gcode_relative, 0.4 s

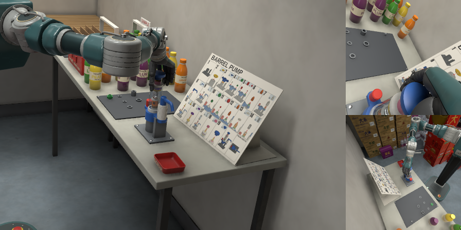R 483 -277 192, -1 0 -100, 91 40 -1, 60, tips 15 9 124, 21 84 125, 3 84 125, -12 85 122, -27 87 109. Base. Camera -603 -1378 763, 67 62 -40, 71 -70 11

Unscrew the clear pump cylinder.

G91 G1 X2.6 Y-0.1 Z0.5 A0.0 B-0.3 C-37.8 S59.8
